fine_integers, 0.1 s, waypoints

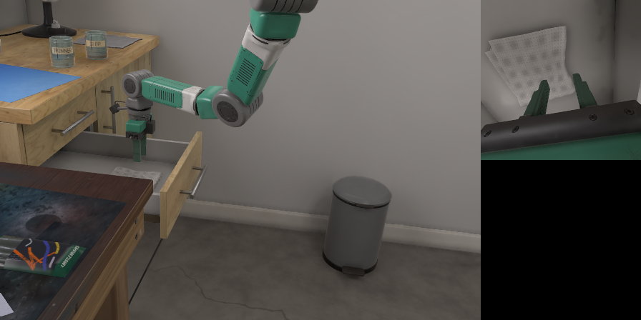R 411 -322 688, 1 0 -100, 2 -100 0, 41. Base. Camera -64 953 1292, 12 -90 -41, -99 -16 6
41080,-32175,68801,-31396,-359,-201,4050,0,0,0

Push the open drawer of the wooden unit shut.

38820,-32556,73529,-31385,-348,-20,4050,-10,44,1
